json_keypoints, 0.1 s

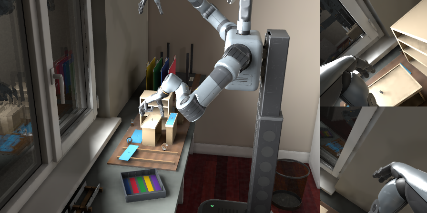R 553 -248 648, 0 0 -100, 100 0 0, 96, tips 17 -13 122, 29 106 123, 6 107 125, -18 107 121. L 483 50 164, 0 -1 -100, -100 5 0, 90, tips 16 7 124, 28 -100 125, 6 -100 124, -13 -40 67. Base. Camera 99 1905 967, 17 -91 -37, -98 -18 1
{"right": {"points": [553.3, -248.0, 767.5, 495.3, -247.9, 647.6, 611.3, -248.0, 647.5], "thumb": [16.8, -12.7, 121.9], "index": [29.1, 106.0, 123.5], "middle": [5.6, 107.0, 124.6], "ring": [-18.0, 106.8, 121.1]}, "left": {"points": [482.8, 51.1, 283.5, 428.2, 52.8, 163.3, 538.3, 47.4, 163.7], "thumb": [16.4, 6.6, 123.5], "index": [28.5, -100.2, 124.7], "middle": [5.6, -100.2, 124.4], "ring": [-13.1, -40.3, 66.8]}, "base": [0.0, 0.0, 0.000]}

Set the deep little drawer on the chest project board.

{"right": {"points": [553.4, -247.9, 767.5, 495.4, -247.8, 647.5, 611.4, -247.9, 647.5]}, "left": {"points": [484.4, 48.2, 270.4, 429.9, 49.9, 150.1, 539.9, 44.6, 150.6], "thumb": [16.6, 6.6, 123.6], "index": [28.0, -99.8, 124.7], "middle": [5.6, -100.8, 124.2], "ring": [-13.3, -40.6, 66.3]}, "base": [0.1, 0.0, 0.000]}
